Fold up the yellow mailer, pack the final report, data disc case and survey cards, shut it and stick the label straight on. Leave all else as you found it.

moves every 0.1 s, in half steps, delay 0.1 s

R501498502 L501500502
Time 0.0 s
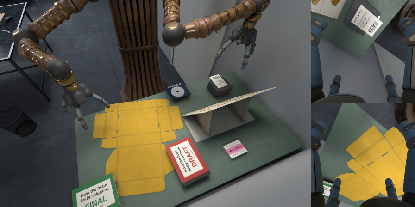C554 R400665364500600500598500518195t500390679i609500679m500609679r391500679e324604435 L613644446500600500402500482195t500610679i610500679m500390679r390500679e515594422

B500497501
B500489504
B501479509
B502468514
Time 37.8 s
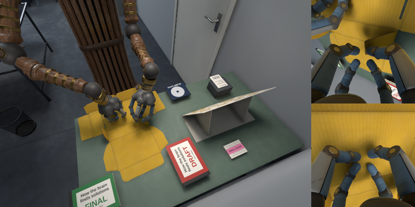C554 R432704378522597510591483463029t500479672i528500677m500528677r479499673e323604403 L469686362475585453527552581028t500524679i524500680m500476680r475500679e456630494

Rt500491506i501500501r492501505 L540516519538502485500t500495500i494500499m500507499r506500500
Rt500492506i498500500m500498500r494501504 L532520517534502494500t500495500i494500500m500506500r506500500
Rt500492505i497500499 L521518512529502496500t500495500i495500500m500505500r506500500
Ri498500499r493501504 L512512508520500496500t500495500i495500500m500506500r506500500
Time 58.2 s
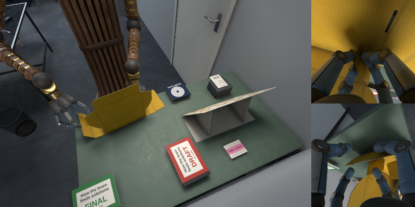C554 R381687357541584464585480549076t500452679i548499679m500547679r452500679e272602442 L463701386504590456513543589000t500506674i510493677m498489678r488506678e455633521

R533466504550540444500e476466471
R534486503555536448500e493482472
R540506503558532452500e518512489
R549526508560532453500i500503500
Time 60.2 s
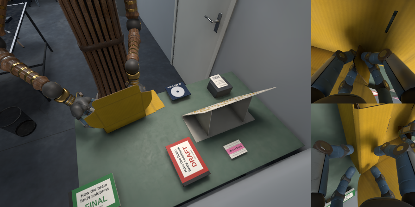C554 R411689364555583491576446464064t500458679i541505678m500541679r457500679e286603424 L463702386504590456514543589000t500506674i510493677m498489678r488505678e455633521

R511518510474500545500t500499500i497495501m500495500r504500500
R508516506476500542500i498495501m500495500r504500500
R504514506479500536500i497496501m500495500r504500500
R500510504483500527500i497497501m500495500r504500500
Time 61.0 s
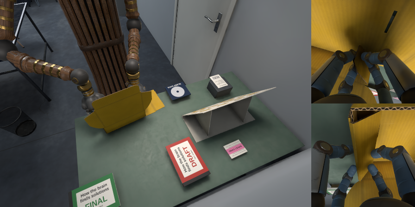C554 R411694367517594471593475473052t500458678i533506678m500530679r464500679e302607417 L463702386503590456514543589000t500506674i510493677m498489678r488505678e455633521

R490506498i496494501m500495500
R488504497i496493501m500495500
R487504494i496493501m500495500
Ri495492500m500499499
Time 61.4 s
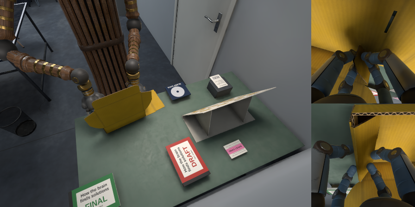C554 R411694367517594471593475473049t500458678i530508679m500526680r463500679e302608417 L463702386503590456514543589000t500506674i510493677m498489678r488505678e455633521

Ri494492500
Ri493492500
hold
Ri492491499
Ri491491499
Ri491491498
Ri490491498
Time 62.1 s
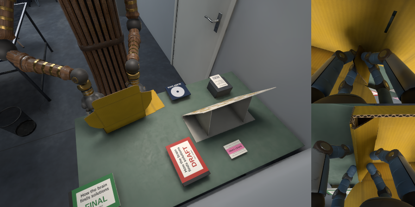C554 R410694368517594471593475473048t500458678i527509681m500525679r463500679e301607417 L463702386503590456514543589000t500506674i510493677m498489678r488505678e455633521

Ri490492498
hold
Ri489492498
Ri489492497
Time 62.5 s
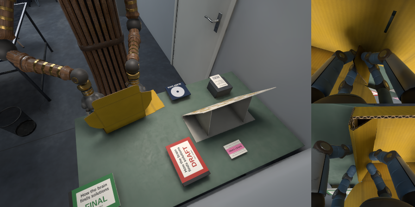C554 R410695368517594471593475473048t500458678i524508681m500525679r463500679e301607417 L463702386503590456514543589000t500506674i510493677m498488678r488505678e455633521

Ri488492497
Ri487492497
hold
R493502492i487492496
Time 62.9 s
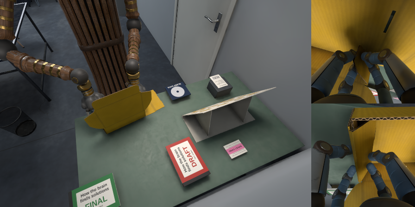C554 R410695367517594471593475473048t500458678i521508682m500525679r463500679e301607417 L463702386503590456514543589000t500506674i510493677m498488678r488505678e455633521

Ri486492496 L500522504
Ri489492495m500499499r502500499
Rt500512496i473492484m500482491r520500492
Rt500515494i469492480m500478488r524500489
Rt500510497i474492485m500486493r518500493
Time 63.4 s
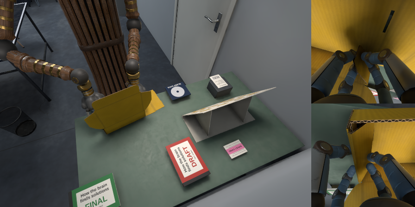C554 R410695367517594471593475473042t500460678i518508682m500522677r464500679e301608417 L463702386503590456514543589000t500506674i510493677m498488678r488505678e455633521

Rt500507497i477491486m499490495r516501493
Rt500507497i476491485m499489494r517501492 L500520504
Rt500508496i475491484m499488493r518502491 L500512504
R493500492t500509496i474491484m499487493r519502491 L501502503
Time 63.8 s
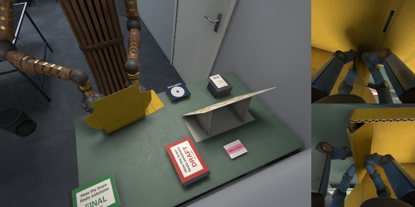C554 R410695367517594471593475473033t500464677i514509680m501517675r467498678e301608417 L463702386503590456514543589000t500506674i510494677m498488678r488505678e455633521

R491500482496502503500t500510496i473491483m499486492r520502491 L500502491501502503500
R490498473496504503500t500510496i472492482m499486491r520502490 L498502475
R489498466496504503500t500511495i472492481m499485490r521502489 L499502464498504504500
R490500464496504503500t500512495i471492480m499484490r522502489 L500504462
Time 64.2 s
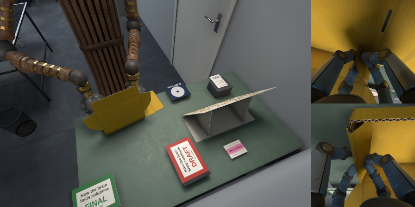C554 R409695365516594471593475472032t500464676i513508680m501516674r468498677e301607417 L462701384503590457515543589000t500507675i511494677m498489678r488505678e454633518

R490498469496504503500i470492480m499484490r523502489 L500502467499504502500
R492498474496504503500t500513494i470493479m499483489r523503488 L502504477
Ri469493478m499482489r524503487 L502504486
Rt500514493i468493477m500482488r525503486
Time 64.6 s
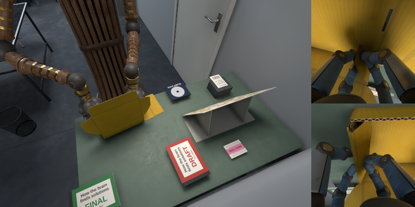C554 R408695359516594471592475470030t500465676i512507679m500514673r470497677e302607415 L461701377501590457517542589000t500506675i511494677m498489678r488505678e454633512

Rt500514493i467493476m500481487r526503486
Rt500515493i466493475m500480486r527503485
R497498496m500479486 L504502502t500483488i469504477m501532476r532496477
Rt500516493i464493473m500478485r528503484 L504500502t500494496i489502493m500512493r512499493
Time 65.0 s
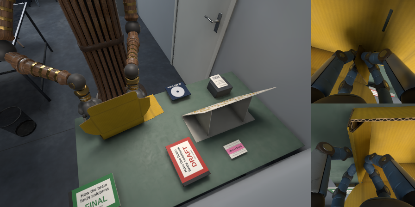C554 R408695358515594470592475470029t500466676i512507679m500514673r470497676e302607415 L461701376501590457517543589000t500506675i511494677m498489678r488505678e454633511

Rt500516492i463493472m500477484r529503483 L504498502t500501500i501500500m500499500r499500500
Rt500517492i462493471m499476483r530503483 L504496502t500501500
Rt500518491i462494470m500475482r531503482 L503494504t500502500i501501499m500499499r499500499
Ri462494469r531503481 L501490503t500503500i500501499m500499499r500500499
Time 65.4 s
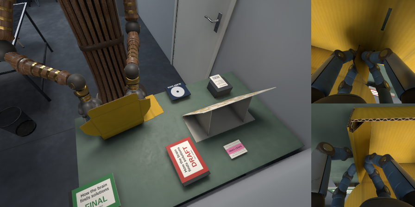C554 R408695358515594470592476471028t500466676i511506679m500514673r471497676e302606415 L462701376501590456517543589002t500508675i514493679m499486679r485505679e454633511

Rt500519490i461494468m500474481r532504480 L501488503t500508501i505502499m500495499r496499499
Rt500520490i460494467m500473480r533504480 L499484502t500518503i512504500m500488499r491497500
Rt500520489i459494466m500472479r534504479 L501480503t500524503i517505501m501481499r486496500
Rt500520489i458494465m500472478r535505478 L501472503t500522502i519504501m501481500r482497500
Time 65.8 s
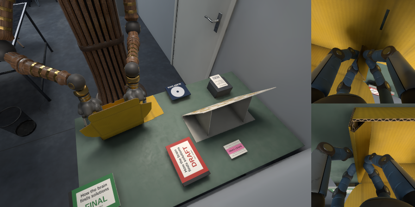C554 R408695358515594470592476471027t500467675i511506679m500513673r471496676e302606415 L462698376501590456517543589016t500516676i518495677m499481678r481504678e454633511

L501464503t500519501i519502501m501481501r480498500
L501444503t500515501i518501500m500484501r481498500
Rm502473479r534507478 L498430508503504499500r487499501
L492430527507520494500i508501500m500494500
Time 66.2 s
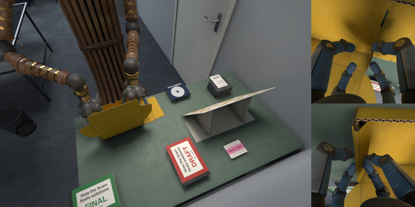C554 R408695358516594470592475471025t500468675i510506678m499513673r471495676e302606415 L462690376501590456517543589065t500543678i540499678m500459679r459501678e454633511

L488440545513534491500
Rt500519490m501473479r534508478 L485460557517542488500
L481482560518544486500
L480494561519544487500
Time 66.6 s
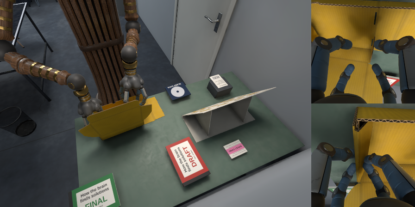C554 R408695358516594470592475471025t500468675i510506678m499513673r471495676e302606415 L459677385498593464538534586075t500548679i548500678m500453679r453500679e454633513

Rr534509478 L481496560519544487500
R501504503 L481498560519546487500
R501508503 L481502560519546487500
R501512503 L480506561519544487500
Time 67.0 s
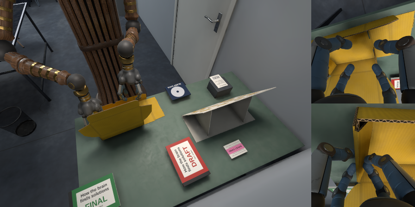C554 R408695358516594469592475471025t500469675i510506678m499513673r471495676e302606416 L455676398498597477568518571075t500548679i548500678m500453679r453500679e454633515

R501516503t500518491i460494466m501472479r534510478 L481512560517544488500
R501520503 L481518555517542488500
R501522503t500518490m501473479r534505478 L483524550517538488500
L488522541513530491500
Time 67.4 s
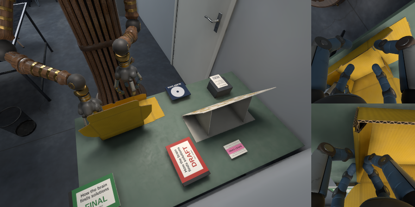C554 R408695358516594469592475471024t500469674i509506678m499513673r471496676e302607416 L450678411502599489589503546075t500548679i548500678m500453679r453500679e454633519

L490516531510522493500
L494508517506512496500
hold
hold
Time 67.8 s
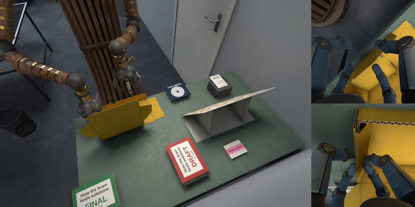C554 R408696358516594469592475471024t500469674i509506678m498513672r472495675e302607416 L448682418506600496595495530075t500548679i548500678m500453679r453500679e454633522

L502500501
hold
hold
L506518496500504500500
R502520501 L513538491500506500500
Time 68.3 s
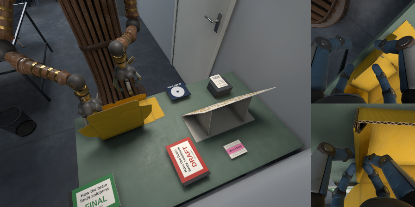C554 R408696358516594469593475472024t500469674i509506678m498513672r472494675e302607415 L448683418506600496595495530075t500548679i548500678m500453679r453500679e454633522

L518550484500508500500
L520550481500514500500
L526546488502538501500r494500503
L532542493504564500500r487500507
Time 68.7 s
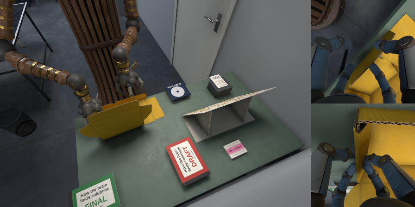C554 R408696358516594469593475472024t500469674i509506678m498513672r472494675e302606415 L452690413506600493598495520075t500548679i548500678m500453679r465500671e454633520

L534536494507580499500r480501511
L534532494507584499500r474502514
L526530481507568499500r469504516
L511530461507532499500r464505517
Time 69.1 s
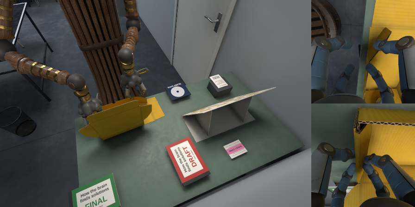C554 R408696358516594469593475472024t500470674i509506677m498513672r472494675e302606415 L457691411502600490593494463074t500547678i548500678m500453679r473495666e454633520

L490530445507502499500r458506518
L468528441505488498500t500501500r452507519
L448526447503486504500r446506519
L442520455499492511500r469503507
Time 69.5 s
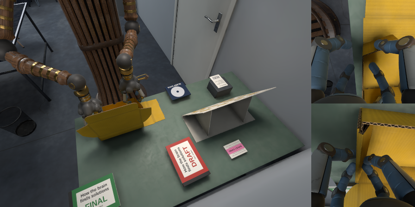C554 R407696357515594468593475471023t500470673i507506677m497513672r472493675e302607415 L453694400502600492592495460076t500548679i548500678m500453679r449501681e453633511

L441498466495488515500r508499497
L439496474493474519500t500499500r518497496
L442496482496454522500r516498497
L450496490501436521500t500498500r509499498
